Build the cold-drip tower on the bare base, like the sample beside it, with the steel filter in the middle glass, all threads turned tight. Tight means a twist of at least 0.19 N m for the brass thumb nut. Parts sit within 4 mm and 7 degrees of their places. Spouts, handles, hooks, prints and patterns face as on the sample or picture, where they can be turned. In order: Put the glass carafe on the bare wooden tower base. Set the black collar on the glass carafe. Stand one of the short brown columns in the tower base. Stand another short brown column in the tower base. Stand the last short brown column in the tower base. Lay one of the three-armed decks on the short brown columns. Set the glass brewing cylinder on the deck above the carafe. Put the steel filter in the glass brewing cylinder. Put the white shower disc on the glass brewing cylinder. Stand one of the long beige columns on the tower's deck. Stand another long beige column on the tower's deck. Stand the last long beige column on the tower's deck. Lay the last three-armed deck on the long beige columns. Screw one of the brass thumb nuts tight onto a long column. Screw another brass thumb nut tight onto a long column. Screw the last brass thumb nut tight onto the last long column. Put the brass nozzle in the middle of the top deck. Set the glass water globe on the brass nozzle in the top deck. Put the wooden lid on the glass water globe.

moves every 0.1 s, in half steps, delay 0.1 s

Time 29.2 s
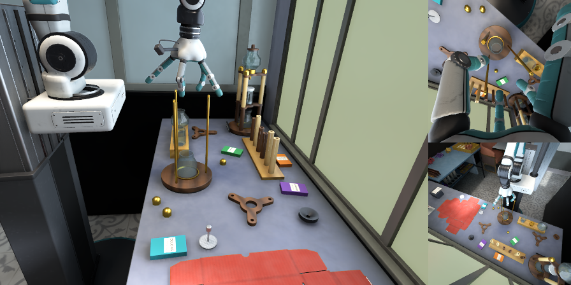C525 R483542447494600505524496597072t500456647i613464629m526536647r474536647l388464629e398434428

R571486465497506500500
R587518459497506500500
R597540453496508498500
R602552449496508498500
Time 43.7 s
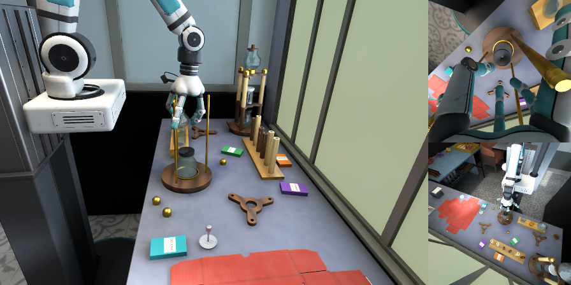C525 R481566449494600495599507512037t500475645i611464631m517522645r484522646l388463630e413435432

R511386506t500502500i500500501m499498500r501498500l501501501
R525402515t500500501i501500499m500500501r501500500l500500499
R541432528500500500500t500501500
R558460537t500503499i499500501m498498499r502497499l498499498
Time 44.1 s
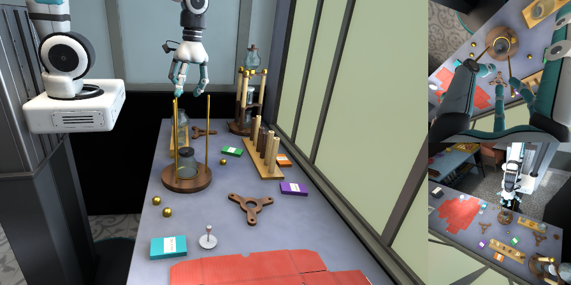C525 R486546452494600495599506512037t500474647i612464630m517522647r485522646l391465633e404434429

R575492551501500499500t500499500i501500499m499499500r500499500l496499496
R589516563t500499500m499498500l498499498
R596532567r500500501l496499496
R597540569503500497500l497499498
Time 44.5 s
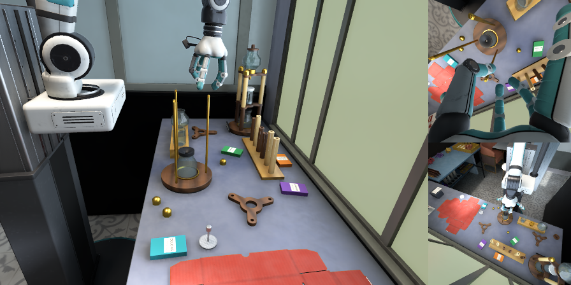C525 R501546463494600496599506512035t500474646i612464629m516521647r485521646l391464633e417435434

R596542567504502496500
R597542566503502494500l496499496
R597542566503500494500l498499498
R596542567
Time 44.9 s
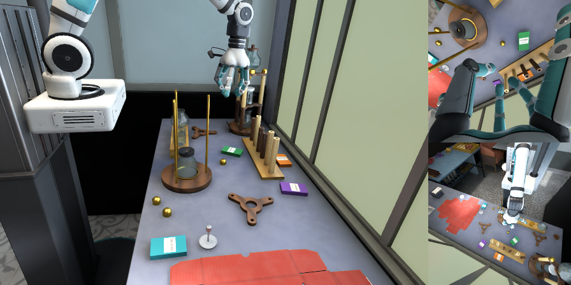C525 R522556478496600497599505511035t500474646i612464629m515520647r485521647l388464630e439443444

R594540566503500494500
R593540564
R587540561
R579540555503500497500
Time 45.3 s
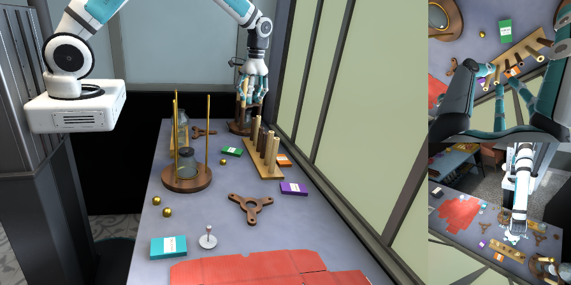C525 R544566494497600498599503511035t500474646i612464629m515520647r485520647l387463629e462461456

R568550546504500496500
R555560537
R536570524502502496500
R521572514
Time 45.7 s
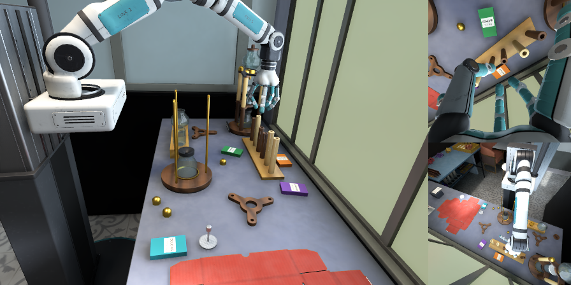C525 R556578503499600499599502510035t500474646i613464629m515520647r485520647l387463629e472476462

R508558503
R503538500
R499518499
hold
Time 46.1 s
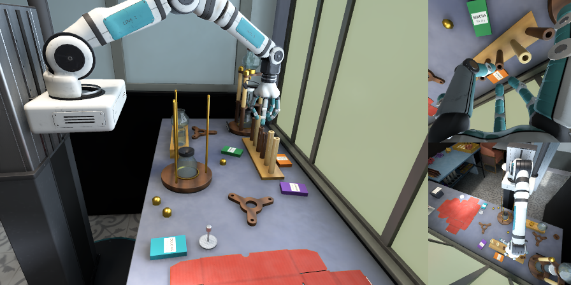C525 R558588504499600499600501510035t500474646i613464629m515520647r485520647l387463629e475481463

hold
hold
R499506496
R499518496501500499500
R497530497
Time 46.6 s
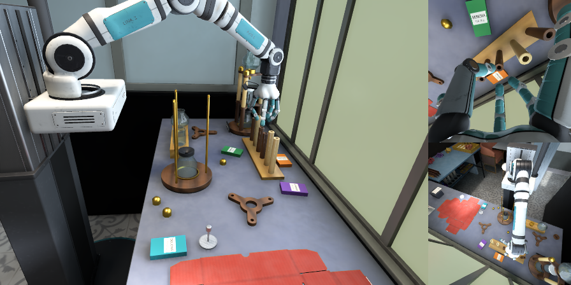C525 R558589504500600500599500510035t500474646i613464629m515520647r485520647l387463629e475482464

R497538497
R497542497
R497538497501498499500
R497528497
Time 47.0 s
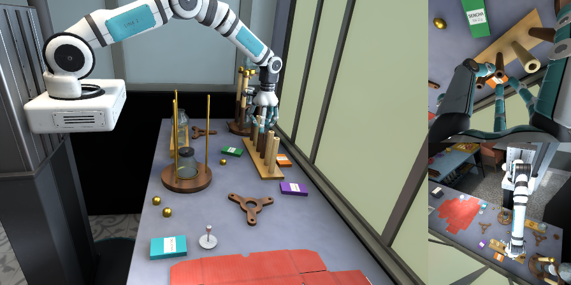C525 R558598504500600500599500510035t500474646i613464629m515520647r485520647l387463629e477486464

R497518497
R499508499
R499502499
hold
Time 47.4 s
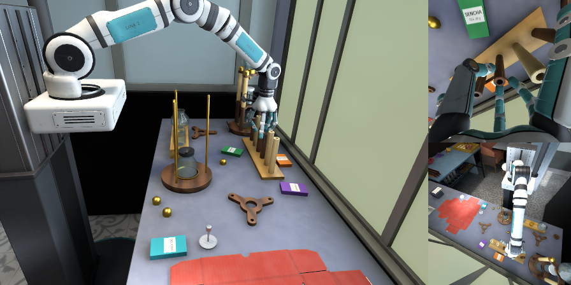C525 R558601504500600501599499511035t500474646i613464629m515520647r485520647l387463629e478487465

hold
R497500497t500503500m498497500r502497500
R499502499t500504500m497496500r503495500
Rt500504500m497496500r503495500
Rt500504501m496496500r504495500
